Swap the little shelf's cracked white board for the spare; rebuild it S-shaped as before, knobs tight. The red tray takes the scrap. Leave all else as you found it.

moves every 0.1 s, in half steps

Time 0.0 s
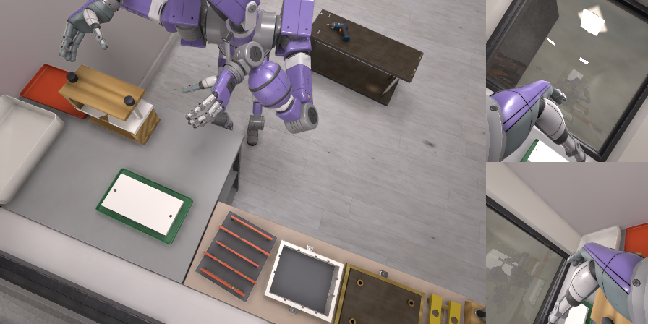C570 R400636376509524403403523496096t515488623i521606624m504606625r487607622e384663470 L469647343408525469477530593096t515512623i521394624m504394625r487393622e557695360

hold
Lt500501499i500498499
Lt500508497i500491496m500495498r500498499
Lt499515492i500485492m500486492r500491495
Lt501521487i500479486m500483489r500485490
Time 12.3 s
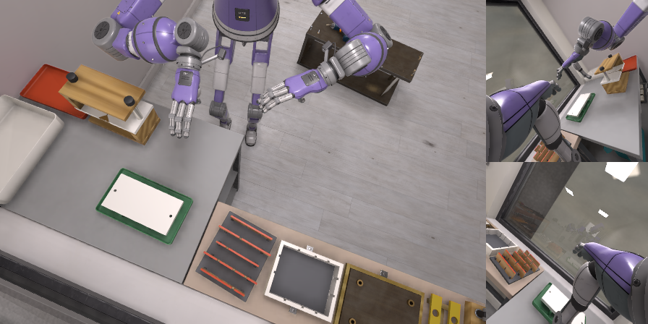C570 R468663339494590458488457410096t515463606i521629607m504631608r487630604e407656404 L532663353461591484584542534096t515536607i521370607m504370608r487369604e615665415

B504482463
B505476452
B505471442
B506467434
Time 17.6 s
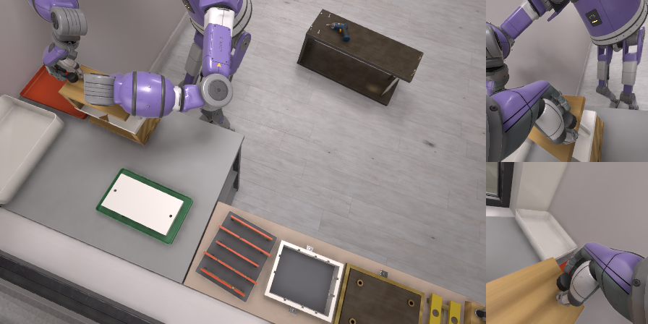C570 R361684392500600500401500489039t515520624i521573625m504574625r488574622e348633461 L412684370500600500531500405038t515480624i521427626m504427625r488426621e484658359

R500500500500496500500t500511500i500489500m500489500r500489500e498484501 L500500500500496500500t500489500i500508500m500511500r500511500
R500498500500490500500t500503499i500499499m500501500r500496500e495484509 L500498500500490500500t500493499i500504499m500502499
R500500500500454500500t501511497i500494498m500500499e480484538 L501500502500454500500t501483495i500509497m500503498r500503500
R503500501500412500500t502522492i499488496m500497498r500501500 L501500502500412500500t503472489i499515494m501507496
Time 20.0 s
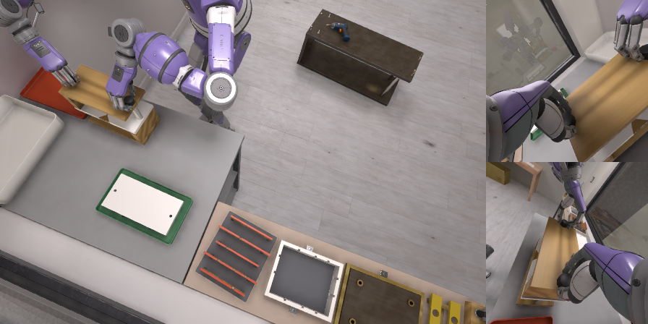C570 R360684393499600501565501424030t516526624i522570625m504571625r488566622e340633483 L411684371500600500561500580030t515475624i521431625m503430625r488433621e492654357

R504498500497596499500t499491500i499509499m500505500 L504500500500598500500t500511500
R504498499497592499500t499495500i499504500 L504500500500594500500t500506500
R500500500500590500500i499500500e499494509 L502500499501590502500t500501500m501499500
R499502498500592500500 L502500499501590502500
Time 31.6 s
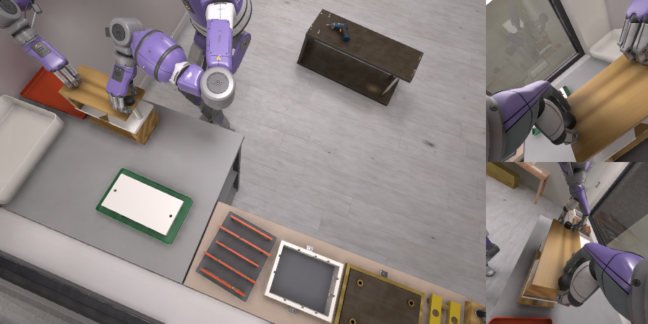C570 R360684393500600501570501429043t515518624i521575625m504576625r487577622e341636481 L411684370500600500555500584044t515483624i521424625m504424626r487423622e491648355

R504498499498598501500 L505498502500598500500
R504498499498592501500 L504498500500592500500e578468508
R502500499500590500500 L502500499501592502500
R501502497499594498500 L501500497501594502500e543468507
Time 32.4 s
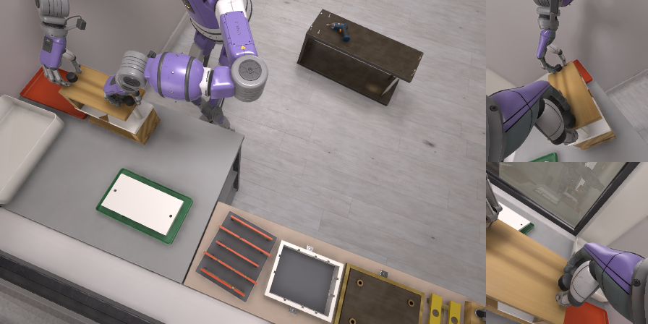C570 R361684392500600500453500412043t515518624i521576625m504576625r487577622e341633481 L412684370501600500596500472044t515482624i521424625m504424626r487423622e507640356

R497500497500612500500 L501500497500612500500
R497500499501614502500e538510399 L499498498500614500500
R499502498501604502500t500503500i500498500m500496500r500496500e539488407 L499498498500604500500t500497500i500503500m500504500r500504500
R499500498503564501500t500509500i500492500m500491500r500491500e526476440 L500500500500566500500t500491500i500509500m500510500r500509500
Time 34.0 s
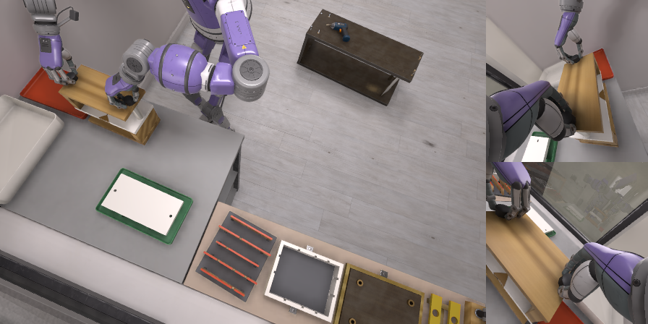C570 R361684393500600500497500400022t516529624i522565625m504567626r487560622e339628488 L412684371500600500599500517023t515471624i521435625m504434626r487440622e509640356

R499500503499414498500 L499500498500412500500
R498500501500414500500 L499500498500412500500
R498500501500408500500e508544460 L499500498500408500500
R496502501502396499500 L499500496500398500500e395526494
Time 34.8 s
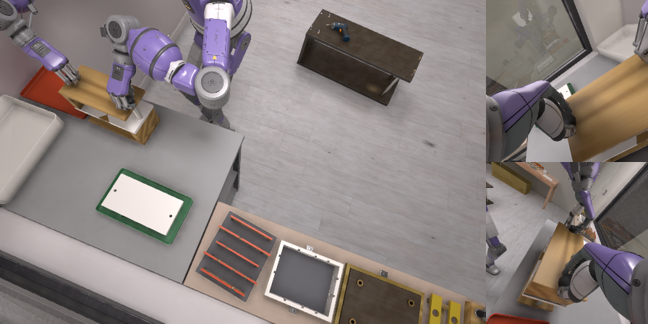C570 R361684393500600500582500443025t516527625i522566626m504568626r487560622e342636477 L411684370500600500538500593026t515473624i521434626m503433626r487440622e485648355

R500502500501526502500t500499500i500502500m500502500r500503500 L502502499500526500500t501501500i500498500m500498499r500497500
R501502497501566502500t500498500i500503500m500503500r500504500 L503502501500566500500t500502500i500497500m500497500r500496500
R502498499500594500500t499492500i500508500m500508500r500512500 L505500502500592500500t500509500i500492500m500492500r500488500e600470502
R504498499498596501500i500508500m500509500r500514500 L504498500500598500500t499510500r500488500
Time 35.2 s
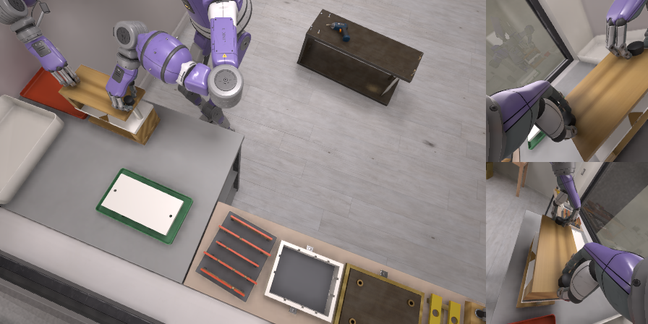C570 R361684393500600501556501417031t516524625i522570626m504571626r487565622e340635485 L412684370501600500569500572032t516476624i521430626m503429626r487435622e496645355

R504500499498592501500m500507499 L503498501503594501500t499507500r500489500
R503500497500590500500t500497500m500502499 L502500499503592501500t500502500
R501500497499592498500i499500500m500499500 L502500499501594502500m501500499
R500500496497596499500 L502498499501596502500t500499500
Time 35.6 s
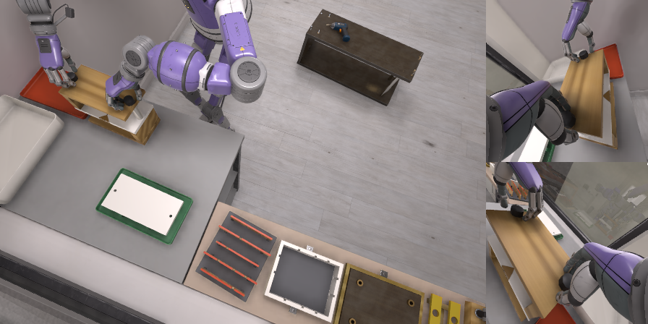C570 R361684393500600501495501400044t515518625i522576626m504577625r487576622e340631488 L412684371501600500599499515044t515483624i521424626m503424626r487424622e509640356

R499500496498600501500m500499500 L501498497503598501500
R498498494498602501500 L500498496503600501500
R498500494500608500500 L500500496501606502500e453506489
R499500496500612500500 L501500497501612502500
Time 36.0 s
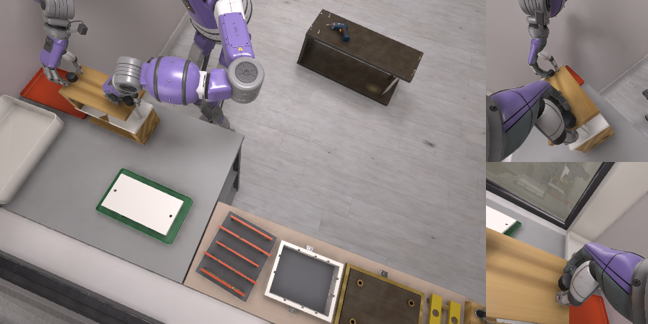C570 R361684392500600499438500421043t515518625i521576626m504576625r487576622e342633478 L412684370501600500590499456043t515482624i521424626m504424625r487424622e504641355

R497500497501616502500e539510397 L502500499501616502500
R497500499503606501500t500504500i500496500m500497500r500496500e539490407 L500500500501606502500t500497500i500504500m500503500r500504500
R500500500503566501500t500509500i500491500m500491500r500490500e526476440 L500500500500564500500t500491500i500510500m500508500r500510500
R500500500t500512500i500488500m500488500r500487500 Lt500488500i500513500m500511500r500513500
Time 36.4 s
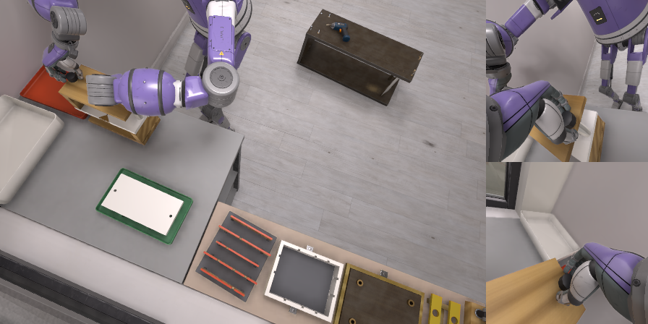C570 R361684391500600500401500487037t515521625i521572626m504573625r487573622e348632461 L412684370499600501533501406038t515480624i521428626m504427625r487427622e489643354

R501500502501502502500t500502500i500499500m500499500r500494500e502482495 Lt500489500i500506499m500510500r500506500
R501500502500486500500t500507498i500496499m500498499r500495499e495480509 L501500502499488498500t500497500i500502499m500505500r500505499
R501500502502448499500t501513496i500492497m500497498 L500502500499448498500t500498499i500505499m500501499r500505499
R501502502502410499500t502521494i500487497m500493498r500498500 L500502500498410501500t501490497i499509498m500502498
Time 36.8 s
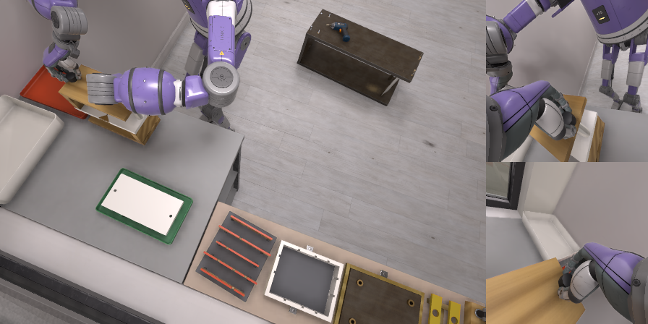C570 R361684392500600500403500475025t516528624i521566625m504568625r487564621e347629463 L413684370501600500545500411025t515473625i521434625m504433626r487437621e492643354

R501498504500388500500r500498500 L501500502498388501500t502483495i499513497m500505498e591482512
R501498504500384500500 L500500500500384500500t502482494i499513496m500507498
R501500502500390500500t501517495 L498500501501388502500i499514496
R501500502499396498500i499488496 L498500501501396502500t502483495
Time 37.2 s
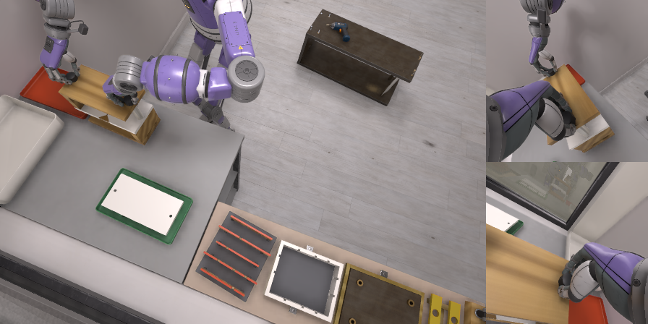C570 R361684392499600501447500415022t516529624i521566625m504567625r487562621e341628481 L412684371501600500594499467023t515471624i521435626m504433625r487440621e507639356

R499500503501400497500t500517495 L497498499499402503500m500507498
R499500503501408497500 L499500498500408500500
R499500503499410498500 L499500498500410500500
R498500501497412499500 L499500498500412500500
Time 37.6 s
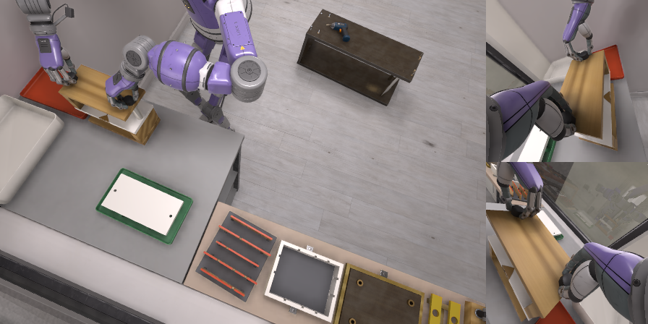C570 R361684393500600501511501401022t515529624i521566625m503567625r487562621e339628489 L412684371500600501595499531022t515471624i521435626m504433625r487440621e507641356

R498500501499414498500 L499500498498412501500
R498500501500410500500 L499500496500408500500
R496500501500402500500 L499500496499402498500
R497500499500412500500t501510497i500494498m501497499 L499500498499414498500t500490498i500507498m500504499
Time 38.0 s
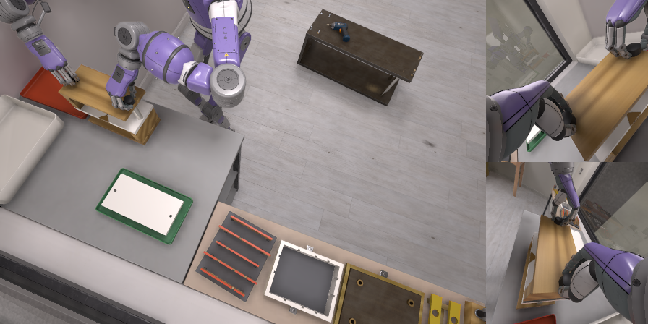C570 R361684393500600500568500426022t515529624i521566625m503567625r487562621e341633482 L411684370500600501557500582022t516471624i521435626m504434625r487440621e492646355

R499500498500448500500t500501500i500499500m500499500 L501500497499450498500t500499500i500501500m500499500e444508500
Rt500499500i500501500m500501500r500501500 Lt500501500i500499500r500499500
Rt499499500i500501500m499502500r500502500 Li500498500m500498500r500498500
Rt499499500i500502500m500503500r500503500 Lt500501499i500497500m500497500r500497500
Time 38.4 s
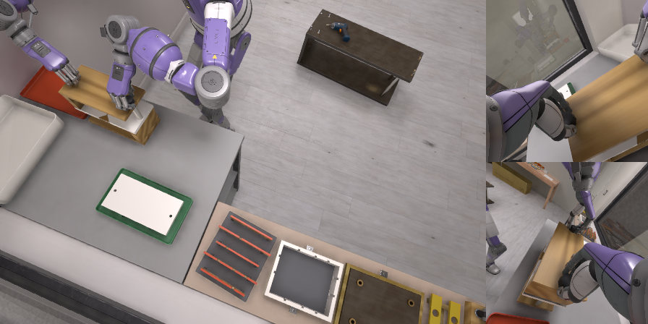C570 R361684393500600500583500444026t516526624i521567625m503568625r487563621e342635477 L411684370500600500538500593026t516474624i522433626m504432625r487439621e485647355

R500500500t499498500i500503500m500503500r500504500 L500500500500502500500t500502500i500497500m500497500r500496500
Rt499491500i500508500m500508500r500512500 L500500500t499508500i499490500m500492500r500488500
Rt499490499m500506500 Lt499509500r500487500
Rt499492500r500509500 Lt499507500i499494500
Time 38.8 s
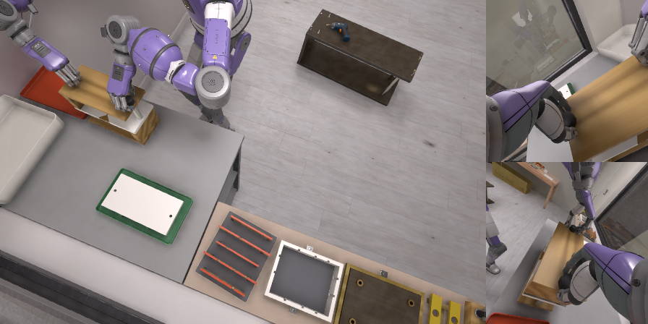C570 R361684393500600500583500444040t515520624i521574625m503575625r487573622e342635477 L411684370500600500538500592040t515480624i521425626m504425625r487429621e485647355

Rt500498500 Lt500503500
R500500500500502500500m501500500 L500500500500502500500
R500500500500532500500 L500500500500530500500
R502500499500572500500e486482553 L503500501500572500500
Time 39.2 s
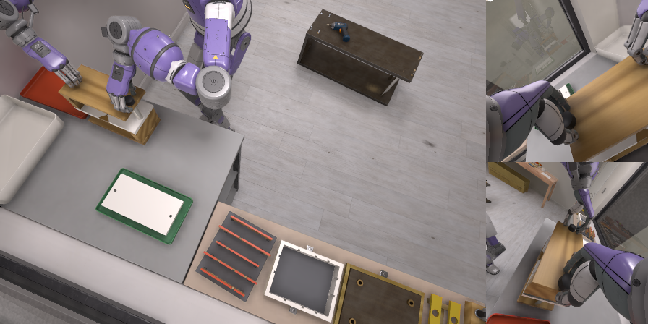C570 R361684393500600500578500437043t515518624i521575625m504576625r487577621e341635479 L411684370500600500545500589045t515483624i521424626m504424625r487424621e487647355

R502500499500594500500 L505500502500594500500
R504498499498596501500 L505498502500596500500
R504498499498588501500 L503498501501590502500
R504500499499588498500 L500500500501588502500
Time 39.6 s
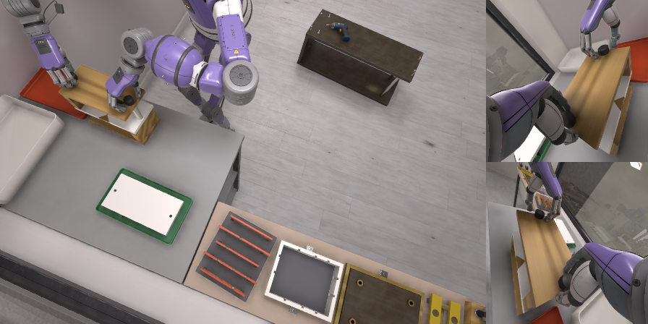C570 R361684393499600500526501403043t515518624i521575625m504576625r487577621e339629489 L412684371501600500589499545045t515483624i521424626m504424625r487424621e504642356

R501500497499592498500 L501500497501592502500
R500500496498594501500 L501498497503592501500
R498500494498598501500 L501498497503596501500e497488497
R500500494498602501500 L501500497501602502500
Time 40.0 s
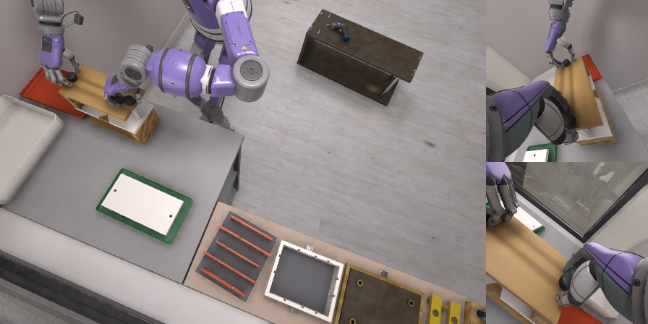C570 R361684393500600500461500408043t515518624i521575625m504576625r487577621e340629485 L412684371501600500598499481045t515483624i521424626m504424625r487424621e509640356

R498500494500606500500 L501500497501606502500
R499498496500614500500 L501500497500614500500
R497500497501616502500e538508399 L501500497500616500500
R497500499503604501500t500503500i500497500m500497500r500497500e540496409 L499500498500604500500t500496500i500505500m500504500r500503500
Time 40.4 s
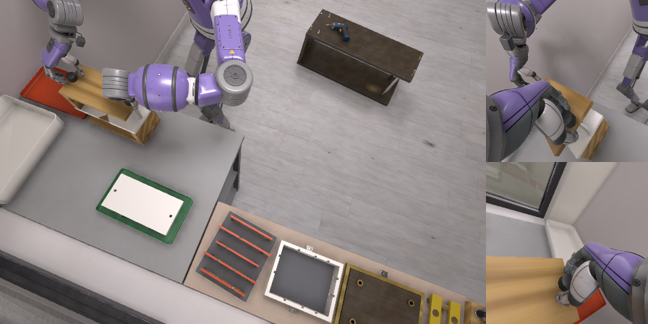C570 R361684392500600499408500460043t515518624i521575625m504576625r487577621e345631468 L413684370500600500558500419045t515483624i521424626m504424625r487424621e496642354

R500500500503568501500t500509500i500492500m500492500r500491500e530486439 L500498500500568500500t500490500i500510499m500509500r500508500
Rt500512500i500489500m500489500r500488500 Lt500488500i500513499m500512500r500511500
R501500502500502500500t500508500i500492500m500492500r500492500e502482495 L503500501500502500500t500490500i500506500m500508500r500510500
R501502502500486500500t500505499i500498500m500499500r500495500e495480509 L501502502500486500500t500497500i500499500m500506500r500504500
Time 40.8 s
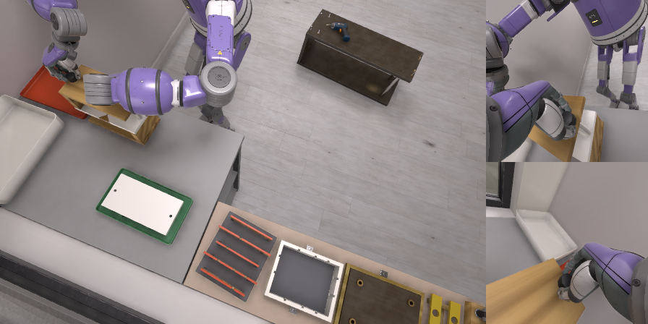C570 R361684392500600500401500489026t515526624i521567625m504568625r487567622e348629460 L413684370500600500531500405026t515473624i521433625m504432626r487433621e489642354

R500500500502448499500t501510497i499495498m500498499 L500502500499448498500t500498499i500502499m501501499r500504500
R503500501502410499500t501518494i499491497m500496498 L500502500499410498500t501490497i500507498m501503498
R501500504500390500500 L501502502500388500500t502483494i500512497m501506497e588482511
R501500504500386500500t500517495i500490497m500494498r500498500 L499500503498384501500t502482494m500507497
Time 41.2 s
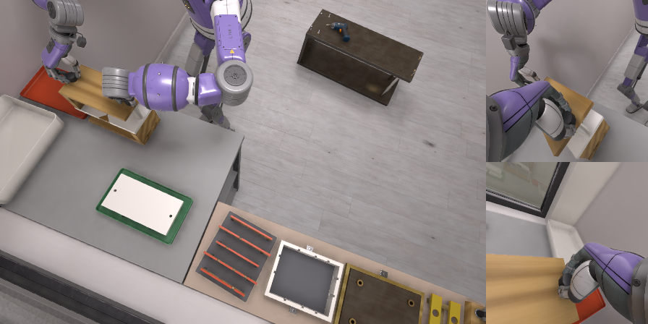C570 R361684392500600500419500441023t516529623i521566625m504568625r487564622e343626472 L413684370501600500575499433024t515471624i521433625m504433625r487438621e501641355

R500500504500388500500 L499500503498390501500t502483495i499511497m500508498r500501500
R500500504499394498500 L498500501501396502500i499511497
R499500503499402498500 L498498501501402502500
R499500503501410497500 L498500501501410502500
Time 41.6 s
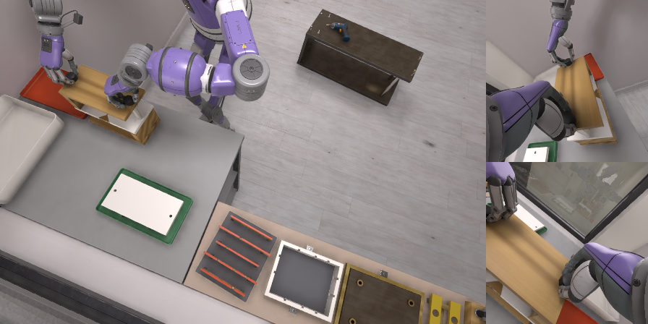C570 R362684393500600501480501402022t515529624i521566625m504568625r487562622e340627487 L412684371501600500600499501023t515471624i521434625m504433626r487439621e510639356

R499500503499414498500 L497500499500414500500
R498500501499414498500 L497500499500414500500
R496500501499416498500 L497500499500414500500
R496500500500408500500e507544467 L497500499500408500500
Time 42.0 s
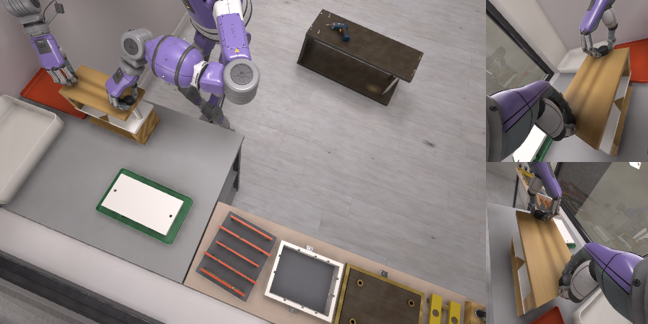C570 R361684393500600501539501408022t515529624i521566625m504568625r487562622e340629487 L412684371500600500582500557023t516471624i521434625m504433625r487439621e502643355

R496500500500398500500 L497500497500398500500
R498500501499410498500t500509498i499494499m500496499 L497500497500412500500t501491498i500506499m500504499
R500500500499448498500t500501500i500499500m500499500 L499500498499450498500t500499500i500501500m500501500
Rt500499500i500501500m500501500r500501500 L500500500499486498500t501500500i500498500m500499500r500499500
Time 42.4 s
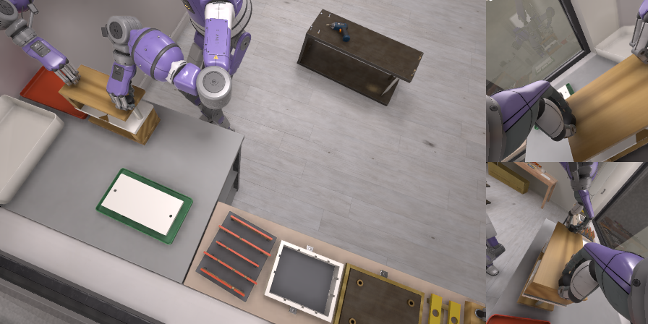C570 R361684393501600500582499443024t516528624i521566625m504567625r487562622e342635478 L411684370500600500539500592024t515473624i521434625m504434626r487439621e485648355

R502500499501500502500t499499500i500502500m500502500r500502500 Lt501501500i500497500m500498500r500498500
R500500500501522502500t499499500i500502500m500503500r500503500 L500500500500522500500i500497500m500497500r500497500
R499500498501562502500t499498500i500503500m500503500r500504500 L502500499500562500500t500502500i500497500m500497500r500496500
R502500499501592502500t499492500i500507500m500507500r500511500 L504500500500592500500t500508500i500492500m500492500r500488500e600470502
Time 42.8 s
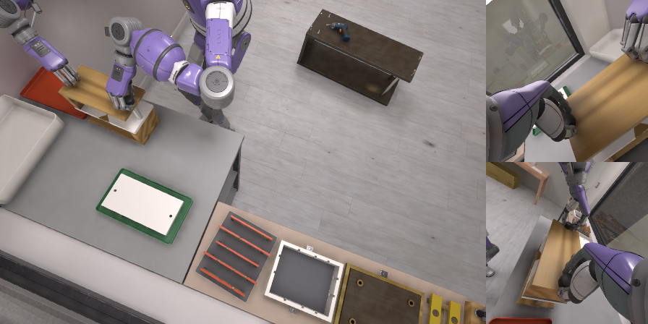C570 R360684393500600500570501429028t515526624i521569625m504570625r487565622e341635482 L411684370500600500555500584029t516474624i521431625m504430626r487436621e491646355

R504500499500596500500t500492500i500507500r500511500 L505500502500596500500t499510500i500494500r500488500
R504498499497592499500r500509500 L504500500501592502500
R501502497500590500500 L502500499503592501500t499503500r500496500
R503500497500592500500 L502500499503594501500i500499500
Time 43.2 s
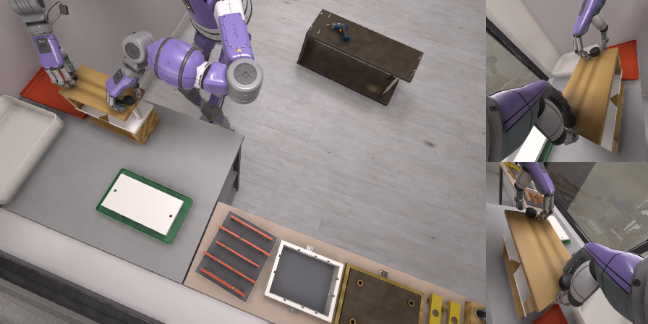C570 R361684393500600501513501401042t515518624i521575625m504576625r487576622e339630489 L412684371501600500595499533045t515484624i521425625m504424626r487424621e507641356

R500500496498598501500 L502498499501596502500t500499500
R499498496498598501500 L503498497501596502500
R499500496498602501500 L500498496501600502500
R498500494500606500500 L500500496501606502500
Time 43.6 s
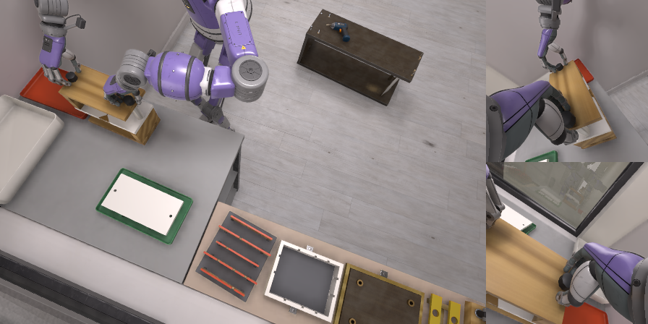C570 R361684393500600500447500415043t515518624i521575625m504576625r487577622e341631482 L413684370501600500594499466044t515483624i521424625m504424626r487424621e508640356

R498500494500614500500e529506405 L501500497500614500500e430510485
R497500497501614502500 L502500499500614500500
R497500499501608502500t500503500i500498500m500498500r500497500e540490405 L500498500500606500500t500497500i500503500m500504499r500502500
R500502500503568501500t500509500i500492500m500492500r500491500e529478437 L500500500502568499500t500492500i500508500m500509499r500508500
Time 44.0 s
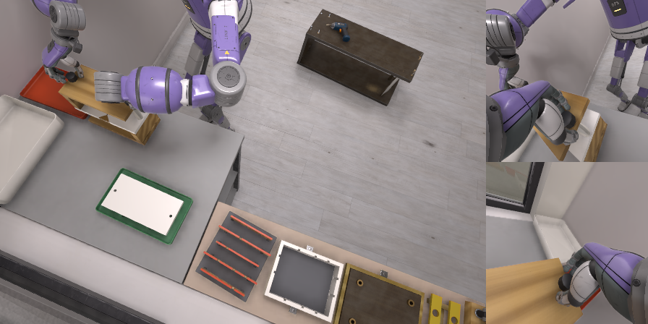C570 R361684392501600499403500476042t515519624i521575625m504576625r487576622e347632463 L413684370500600500543500410044t515482624i521424625m504424626r487424621e492642354

Rt500512500i500489500m500488500r500488500 Lt500488500i500512500m500513500r500511500
Rt500510500i500489500m500489500r500489500e502480495 Lt500489500i500511500r500511500
R501500502500490500500t500504500i499498500m500499500r500496500 L501502502497490499500t500497499i500502499m500500499r500505500
R500500500500454500500t500509497i499497498m500500498e480478538 L500502500497452499500t501493497i500503498m500500498
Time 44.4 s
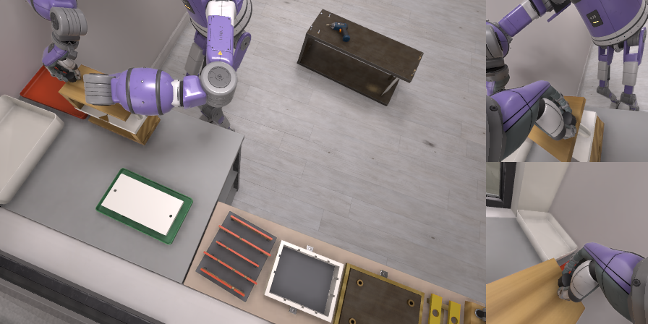C570 R361684392500600500401500486025t516527625i521566626m504567626r487564622e348628460 L413684370500600500534500406025t515473625i521434626m504433626r487436621e489643354

R503502501502414499500t501517494i499493497m501498498 L500502500498412501500t501485495i499506497m501502498
R501500504502390499500t501517494i500492497m501496498 L501500502500388500500t501486496e592482511
R501498504499386498500t500517495i500491498m501494499r500498500 L499500503500386500500t501487497i499509498m500505499
R500498504499388498500i500490498 L496500501501390502500
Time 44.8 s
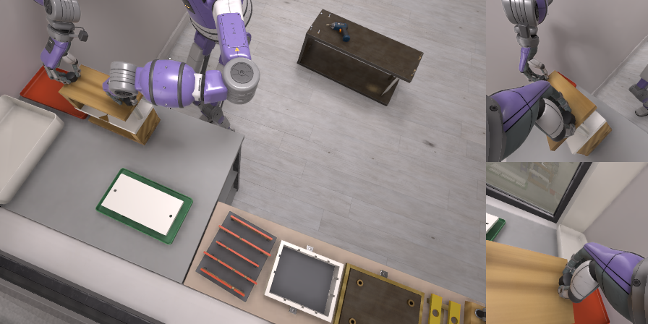C570 R362684392500600501432501427023t516530623i521567625m504568625r487565622e342626476 L413684370501600500586499449023t515470623i521433625m504431625r487436621e505640355

R499498503499396498500 L496500501501396502500t502486496i500511497m500508498r500502500
R499500503499402498500m500493498 L498500501501402502500
R499500503499408498500 L497500499501410502500t501484495i499511497r500502500
R499500503499412498500 L497500499500414500500
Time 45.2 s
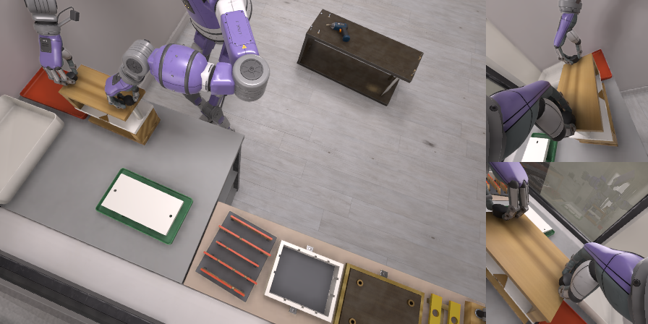C570 R361684393500600501494501400022t515530624i521566625m504568625r487563622e339626488 L412684371500600500599500514023t515471623i522434625m504433625r487437621e509639356

R498500501499414498500 L497500499500414500500
R497500499499416498500 L497500497500414500500
R497500499500412500500e507546467 L497500497500410500500
R496500500500400500500 L499500496500400500500
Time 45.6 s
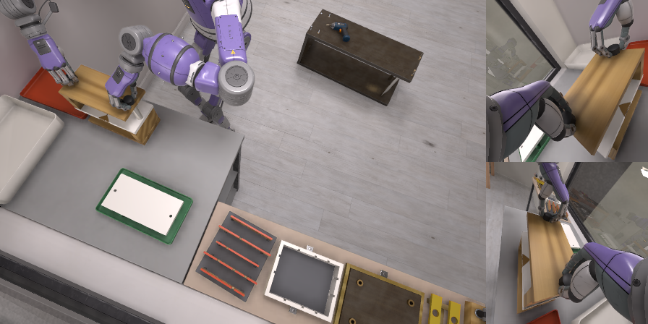C570 R361684393500600500551500414022t515529624i521566625m504568625r487563622e340631486 L412684371500600501573500568023t515471623i521434625m504433625r487438621e498644355

R498500501500406500500 L499500496497406499500
R500500500499442498500 L499500498497444499500
R502500499500480500500 L501500497
L504500499500498500500
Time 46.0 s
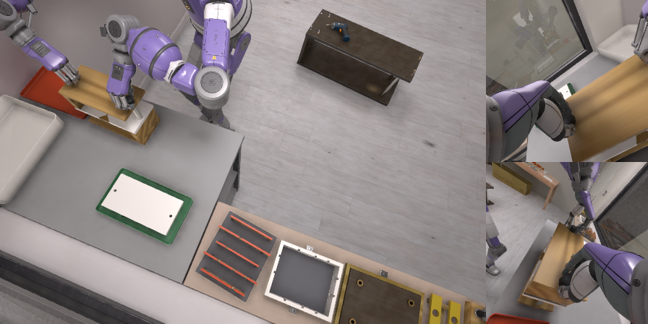C570 R361684393501600500583499444022t516529624i521566625m504567625r487563622e342636477 L411684370500600500538500593023t515471623i521435625m504433625r487438621e485648355

hold
hold
Rt500510498i500495499m500496499 Lt501490498i500506499m500504499
Rt500502500i500499500m500499500 Lt500498500i500501500m500501500
R501500497501502502500t500499500i500501500m500501500r500501500 L501500497502502499500t500501500i500499500m500499500r500499500
